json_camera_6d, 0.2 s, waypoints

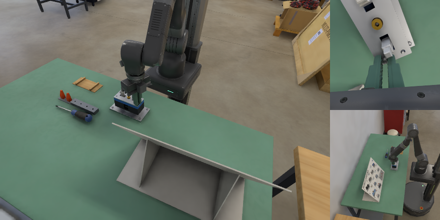R -118 -37 752, -6 70 71, 71 -47 52, 8. Base. Camera 612, 7 -70 -71
{"arm": {"position": [-0.118, -0.037, 0.752], "rotation": [-0.702, -0.537, 0.468, 0.710, -0.472, 0.523], "gripper": 0.008}, "base": [0.000, 0.000, 0.000]}

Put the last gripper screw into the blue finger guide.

{"arm": {"position": [-0.119, -0.036, 0.751], "rotation": [-0.285, -0.694, 0.661, 0.956, -0.161, 0.244], "gripper": 0.000}, "base": [0.000, 0.000, 0.000]}
